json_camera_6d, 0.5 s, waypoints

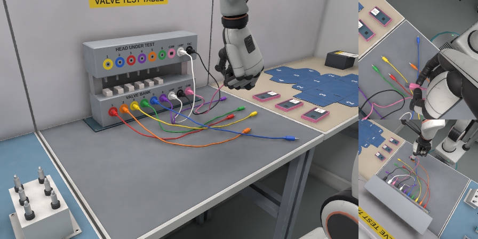R 146 -115 863, -33 45 83, 68 73 -13, 0, tips 25 51 154, 27 79 157, 9 64 89, -14 61 79, -31 59 72. Base. Camera 1312, 1 -89 -45
{"arm": {"position": [0.146, -0.115, 0.863], "rotation": [0.661, -0.519, 0.543, 0.676, 0.725, -0.129], "gripper": 0.000, "thumb": [0.025, 0.051, 0.154], "index": [0.027, 0.079, 0.157], "middle": [0.009, 0.064, 0.089], "ring": [-0.014, 0.061, 0.079], "little": [-0.031, 0.059, 0.072]}, "base": [0.000, 0.000, 0.000]}

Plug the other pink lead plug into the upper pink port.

{"arm": {"position": [0.076, -0.159, 0.871], "rotation": [0.354, -0.518, 0.779, 0.485, 0.814, 0.320], "gripper": 0.001, "thumb": [0.026, 0.059, 0.151], "index": [0.028, 0.070, 0.152], "middle": [0.009, 0.064, 0.090], "ring": [-0.015, 0.060, 0.080], "little": [-0.030, 0.059, 0.072]}, "base": [0.000, 0.000, 0.001]}
